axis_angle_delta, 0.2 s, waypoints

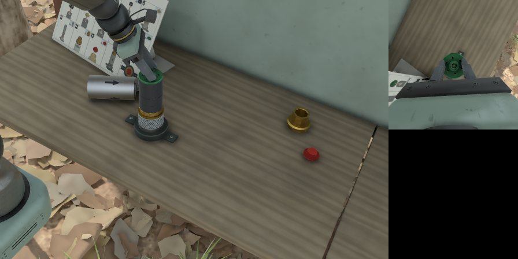R 491 -137 219, 26 -43 -86, -86 -50 0, 40. Base. Camera -306 -671 967, 63 31 -71, 50 -87 6

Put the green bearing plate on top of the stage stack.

position: 0.0 -0.1 0.0; rotation: -0.02 0.86 -0.50 0.6; gripper: 4.0
base: 0.0 0.0 0.0
